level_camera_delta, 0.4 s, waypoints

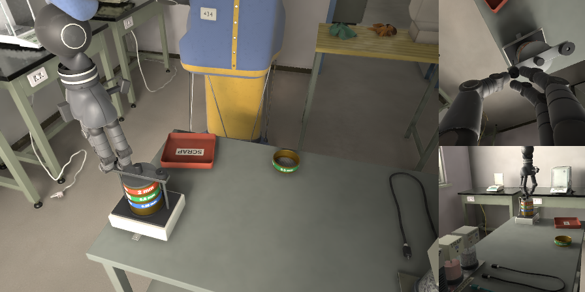R -235 409 459, 1 100 1, 70 0 -72, 7, tips 0 -15 176, 15 23 178, -15 6 174. Base. Camera 580, -1 63 77, 100 1 0

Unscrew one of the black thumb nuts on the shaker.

R508499496499419500493t500510496i500488497m500500501 B500500500
